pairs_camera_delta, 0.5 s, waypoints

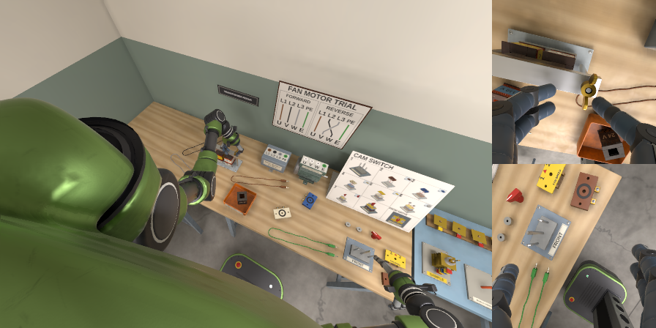R 501 421 664, 23 41 88, 12 89 -44, 126, tips 0 -75 146, 12 74 147, -12 74 147. L -74 -64 1017, -1 53 85, 95 27 -16, 41, tips 0 30 145, 12 -29 147, -12 -29 146. Camera 983, 0 -53 -85

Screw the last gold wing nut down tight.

R: position x=+0 y=+0 z=+0 index index_x=+0 index_y=+0 index_z=+0 middle middle_x=+0 middle_y=+0 middle_z=+0 | L: position x=-26 y=-19 z=+12 rotation rx=-0.1 ry=-0.9 rz=-1.6 grip=+1 thumb thumb_x=+0 thumb_y=+0 thumb_z=+0 index index_x=+0 index_y=+0 index_z=+0 middle middle_x=+0 middle_y=+0 middle_z=+0
